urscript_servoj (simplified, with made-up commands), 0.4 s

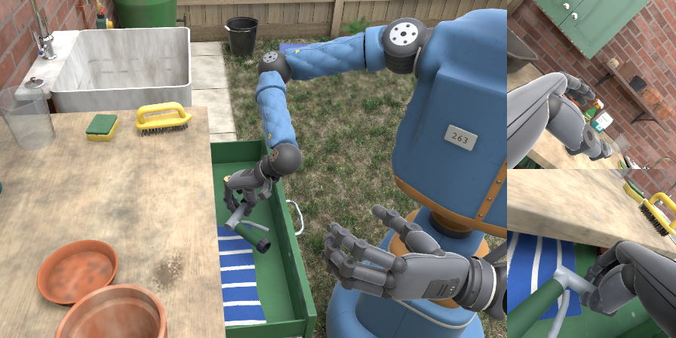R joints 57 64 -74 111 38 -101 129, 455 -442 89, 3 0 -100, 14 -99 1, 17, tips 16 28 123, 25 61 125, 6 61 124, -14 43 57. L joints 70 11 -45 66 113 -34 25, 656 -75 451, -24 -97 0, -96 24 -14, 78, tips 16 1 123, 28 -94 124, 6 -94 124, -17 -94 121. Torso joints 336. Camera 1038 33 853, -61 -46 -64, -61 79 2
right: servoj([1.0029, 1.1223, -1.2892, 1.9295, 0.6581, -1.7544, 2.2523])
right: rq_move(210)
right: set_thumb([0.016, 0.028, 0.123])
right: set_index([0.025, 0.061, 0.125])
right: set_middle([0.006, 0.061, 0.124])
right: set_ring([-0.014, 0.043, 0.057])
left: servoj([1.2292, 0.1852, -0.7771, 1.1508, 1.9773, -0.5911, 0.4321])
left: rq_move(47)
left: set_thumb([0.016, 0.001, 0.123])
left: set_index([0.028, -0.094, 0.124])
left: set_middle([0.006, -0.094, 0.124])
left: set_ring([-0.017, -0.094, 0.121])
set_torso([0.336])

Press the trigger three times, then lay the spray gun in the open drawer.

right: servoj([0.9108, 1.0582, -1.3194, 1.8145, 0.5715, -1.6461, 2.2920])
right: rq_move(249)
right: set_thumb([0.022, 0.066, 0.105])
right: set_index([0.023, 0.039, 0.116])
right: set_middle([0.006, 0.045, 0.116])
right: set_ring([-0.013, 0.043, 0.057])
left: servoj([1.2283, 0.1858, -0.7770, 1.1518, 1.9774, -0.5910, 0.4323])
left: set_index([0.027, -0.094, 0.124])
